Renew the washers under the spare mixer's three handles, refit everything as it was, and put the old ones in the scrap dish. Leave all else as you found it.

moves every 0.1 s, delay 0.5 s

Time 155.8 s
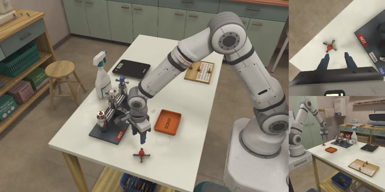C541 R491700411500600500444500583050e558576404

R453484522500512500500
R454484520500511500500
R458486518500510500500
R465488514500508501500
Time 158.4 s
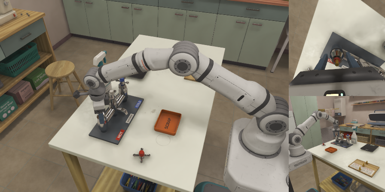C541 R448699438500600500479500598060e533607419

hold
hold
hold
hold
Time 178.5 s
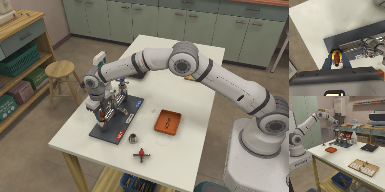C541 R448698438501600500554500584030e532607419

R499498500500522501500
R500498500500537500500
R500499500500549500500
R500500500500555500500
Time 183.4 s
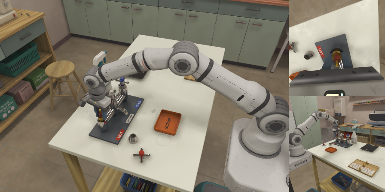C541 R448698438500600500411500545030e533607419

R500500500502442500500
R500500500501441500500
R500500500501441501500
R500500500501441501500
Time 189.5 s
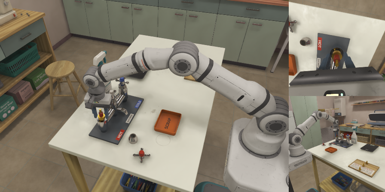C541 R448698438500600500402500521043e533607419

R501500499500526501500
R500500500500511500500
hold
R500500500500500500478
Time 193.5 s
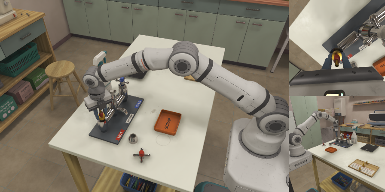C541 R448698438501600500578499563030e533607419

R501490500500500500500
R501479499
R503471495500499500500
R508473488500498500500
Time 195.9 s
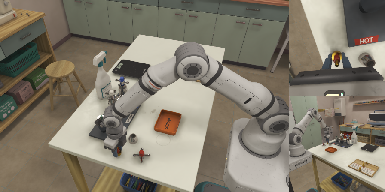C541 R468722405500600500546500589030e535599403

hold
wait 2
R500495500
R499486500
R493478503500501500478
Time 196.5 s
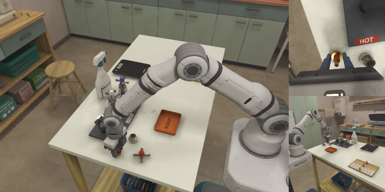C541 R468722405500600500546500589042e535599403

R483472509500503500500
R473470516500504500500
R468470523500505500500
R469470529500505500500
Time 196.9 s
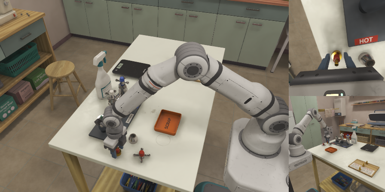C541 R468720405500600500546500589046e535599403

R473469533500505500500
R479469537501505500500
R485469540501505500500
R491472539500505500500
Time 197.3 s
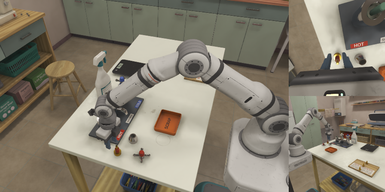C541 R460709410500600500550500587031e536598404

R496477535500504500500
R500486527500503500500
R501497516500503501500
R500504508
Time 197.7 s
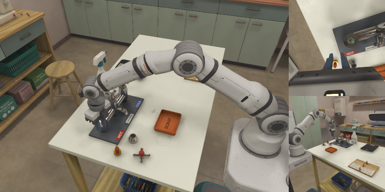C541 R449696424501600500556499583024e534602410

hold
hold
hold
hold
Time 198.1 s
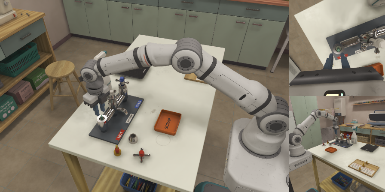C541 R448688437501600500560500580024e534603417

hold
R501506500
R501513500
R501518501
R500519500
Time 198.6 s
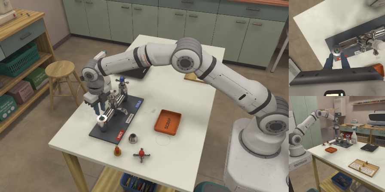C541 R448690438500600500561500579024e535603418

R500516500
R500511500
R500505500
hold
hold
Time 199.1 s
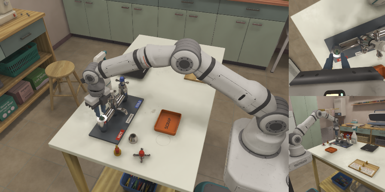C541 R448694438500600500561500579024e534605419

R500500500500500499483
hold
hold
R501499500
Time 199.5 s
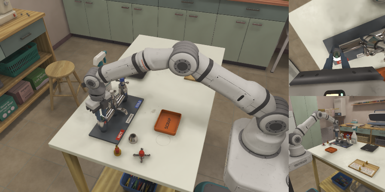C541 R448699438500600500561500579024e533607419

hold
hold
hold
hold
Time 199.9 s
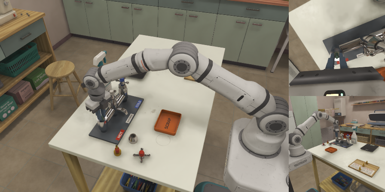C541 R448699438501600500561500579011e532607419

R501493500
R501485500
R503475500500502501500
R507468501501505501500
R519464504501507500500
R532476508500509499500
R543492511499511500500
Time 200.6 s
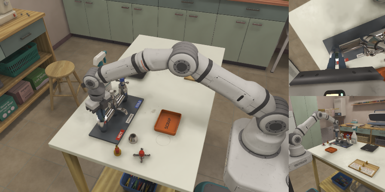C541 R448699438501600500561500579009e532607419

R550503513500511500500
R552510512500510500500
R551513512500509499500
R551515512500508499500
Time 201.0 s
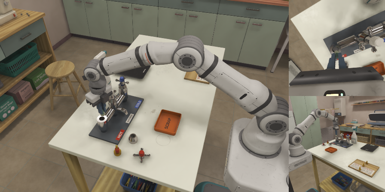C541 R451688439500600501566499575009e537600418

R551515513500508500500
R551515512500508500500
R550515512500508499500
R550515513500508499500
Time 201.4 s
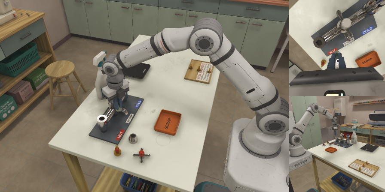C541 R471687443500600500576500565009e549586420

R550515513500508500500
R551515512500508500500
R550515512500508500500
R545514511500507499500
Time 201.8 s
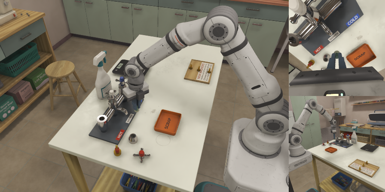C541 R492694448500600500584500555009e560578422

R539512510500506499500
R529508507500505499500
R519505505501503500500
R509503502
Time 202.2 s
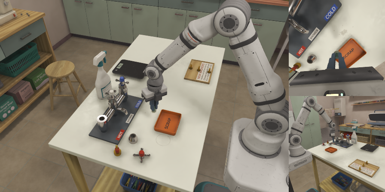C541 R513700453500600500589500545009e568573425

hold
hold
R500499500
hold
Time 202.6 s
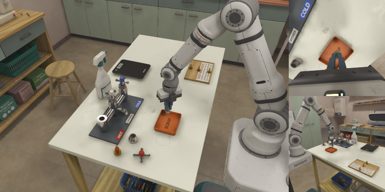C541 R529705457500600500593500537009e574571428

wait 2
R500507501
R500514502
R500520502
R500521501
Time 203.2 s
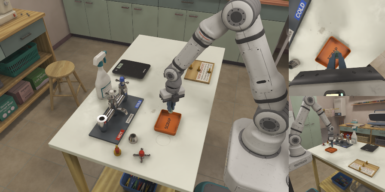C541 R531706458500600501593500536009e575571428

R500519500
R500513500
R500507500
hold
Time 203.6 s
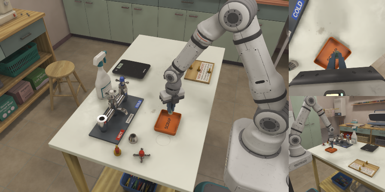C541 R531710458500600501593500536009e573572430

hold
hold
R500500499
R500502499
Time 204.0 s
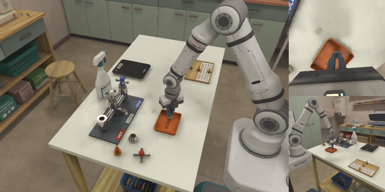C541 R531717458500600501593499536009e568576433

R500504500
R501505500
R501505500
R500504500
R500500500
hold
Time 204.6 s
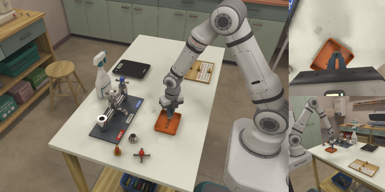C541 R531717458500600501593500536009e567577433

hold
hold
hold
hold
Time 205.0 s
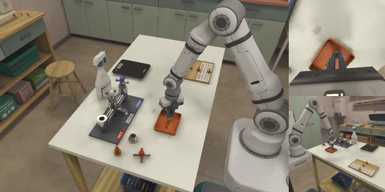C541 R531719458500600501593500536009e566578434

R500500500500500500515
hold
hold
hold
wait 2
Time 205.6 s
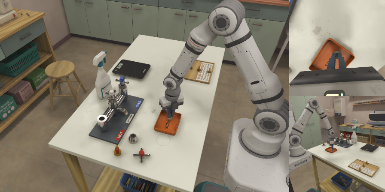C541 R531719458500600501593500536009e566578434

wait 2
R500498500
R500490501500501500500
R502481504500502500500
R507477515500504500500
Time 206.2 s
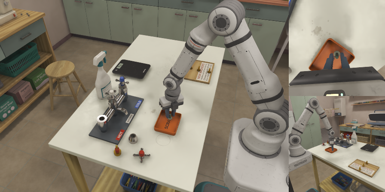C541 R531719458500600501593500536024e566578434

R512479529499506500500
R517487544499507500500
R520495552500508500500
R521499554501508500500
R521500554501508500500
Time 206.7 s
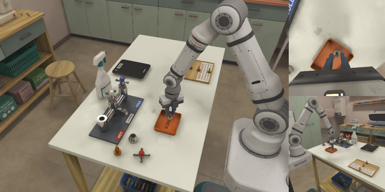C541 R531715459500600501594500534024e569576433

R522500554500507499500
R522499555500507499500
R522499555500508500500
R522499554501508500500
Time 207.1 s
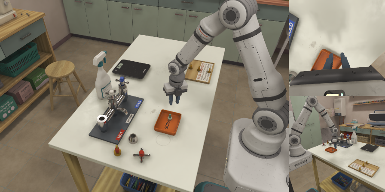C541 R538709475500600500597500525024e576574439

R522500554501507500500
R521500554501507500500
R521499554500508500500
R522499554500508499500
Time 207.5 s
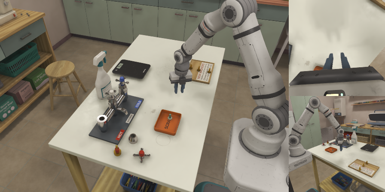C541 R547709497500600499599500515024e581578450

R522499554501507499500
R521500554501507500500
R521499554501507500500
R522499554500508500500
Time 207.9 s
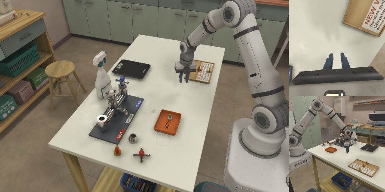C541 R556709519500600500600500504024e586584461

R520499550500507500500
R518500544501506500500
R513500532501504500500
R509500521501503500500
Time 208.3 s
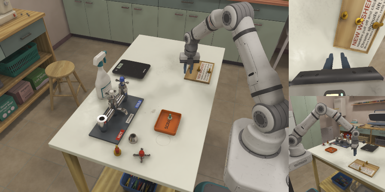C541 R565708542500600500600500493024e590594473

R504499510
R501499504
hold
hold
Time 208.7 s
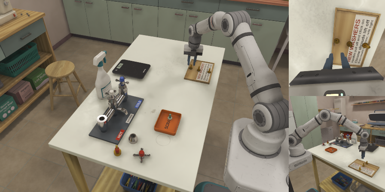C541 R573708562500600499599500483024e595607483

hold
R498506503
R497512506
R497518505
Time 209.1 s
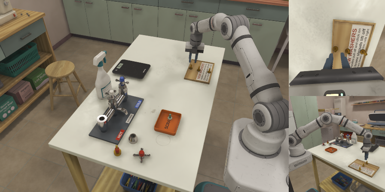C541 R576708568500600500598500481024e596611486

R499519502
R500516500
R500512500
R500506500
hold
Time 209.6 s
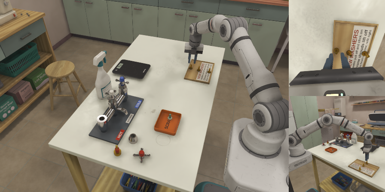C541 R575711570500600500598500481024e595614487

hold
R500500500500500500483
hold
hold
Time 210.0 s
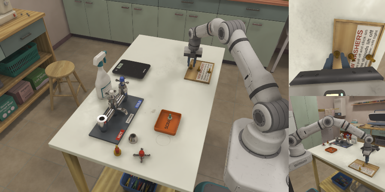C541 R575718570500600500598500481024e595618489

hold
hold
hold
R501499500500500500497
hold
